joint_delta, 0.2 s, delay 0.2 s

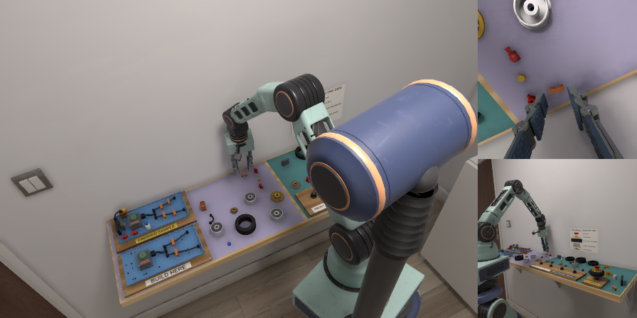R joints 14 36 6 96 -11 42 32, 576 -105 54, 10 -7 -99, 55 84 -1, 36. Torso joints 354. Base. Camera -161 465 1005, 57 -43 -70, -68 -72 -11

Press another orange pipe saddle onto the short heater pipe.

R496524494509496466505500
